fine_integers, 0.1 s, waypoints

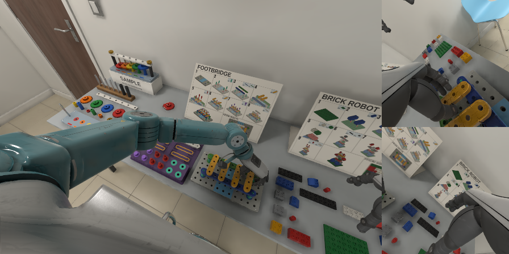R 383 -294 253, 0 0 -100, 100 0 0, 96, tips 15 -12 123, 21 106 124, 4 106 125. L 416 -71 81, 0 -3 -100, 2 100 -3, 31, tips 15 -24 124, 24 -70 126, 7 -70 125. Base. Camera 110 33 670, 58 28 -77, 43 -90 0
38274,-29424,25347,-22212,-22211,0,9600,1502,-1202,12307,2121,10563,12425,404,10632,12533,41580,-7091,8055,-279,-31384,494,3123,1454,-2377,12444,2390,-7004,12571,666,-6996,12541,0,0,0

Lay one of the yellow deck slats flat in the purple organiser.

38269,-29438,25317,-22205,-22219,-2,9600,1500,-1198,12309,2123,10560,12426,403,10630,12534,41571,-7091,8077,-122,-31392,499,2449,1554,-2977,12444,2390,-6404,12571,666,-6496,12541,-26,18,0
